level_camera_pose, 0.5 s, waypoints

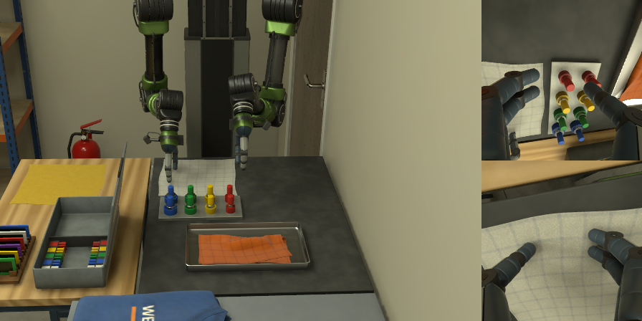R -212 1026 1871, 0 100 1, 1 -1 100, 63, tips 0 -41 145, 12 40 147, -12 40 147. L 25 919 1745, 0 98 -22, 7 -22 -97, 53, tips 0 36 145, 12 -34 146, -12 -34 146. Base. Camera 1868, 1 46 89, 100 -2 0
R447757718500600501501499600063t500500500i500500500m500500500 L506730686500598478507478403053t500500500i500500500m500500500 B500500500

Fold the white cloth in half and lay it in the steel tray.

R447756718500600501501499600063 L494742716500600500502500400063t500505500i500495500m500494500
